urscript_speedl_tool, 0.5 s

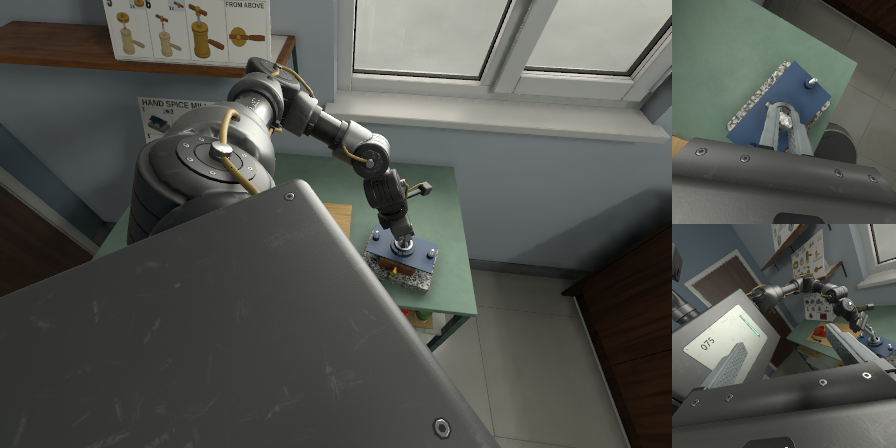R 321 221 -3, -79 7 61, 59 36 72, 110. L 191 665 452, 42 91 5, 13 0 -99, 13. Head 60 54. Camera 823, 0 81 59, 100 0 0

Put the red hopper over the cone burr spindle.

speedl(in_tool([0.000, 0.000, 0.000, 0.00, 0.00, 0.00]), a=5) # right
rq_move(0) # right
speedl(in_tool([-0.003, 0.001, -0.008, 0.00, 0.00, 0.00]), a=5) # left
rq_move(192) # left
set_head([0.00, 0.00])
